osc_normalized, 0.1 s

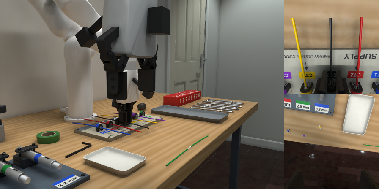R 500 -38 987, 0 0 -100, 0 100 0, 89. L 287 288 847, 0 0 -100, -14 -99 0, 14. Camera 686 -372 1033, -45 88 -15, 89 45 0

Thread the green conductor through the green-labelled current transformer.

[0.000, 0.000, 0.000, 0.000, 0.000, 0.000, -1.00, 0.006, -0.004, 0.064, 0.000, 0.000, 0.014, 0.68]
